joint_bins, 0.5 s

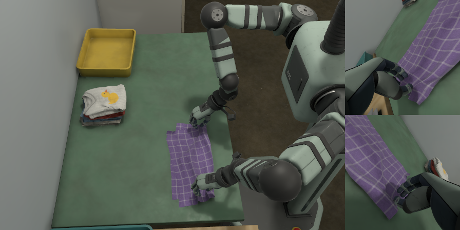R joints 102 3 41 122 52 48 16, 405 -67 817, 1 -1 -100, 99 11 1, 9, tips 13 33 102, 17 55 104, 3 54 104, -11 53 102. L joints 108 41 22 126 6 48 -47, 418 209 817, 3 0 -100, -99 14 -3, 18, tips 13 -27 103, 18 -56 104, 3 -59 105, -11 -54 102. Torso joints 758. Base. Camera 551 741 1920, -3 -62 -79, -100 5 -1

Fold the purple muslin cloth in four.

147 160 106 129 38 114 7 102 128 117 130 128 133 129 128 134 129 128 135 128 146 137 114 115 105 77 72 100 128 135 129 128 123 129 128 127 129 128 121 128 128 128 128 128
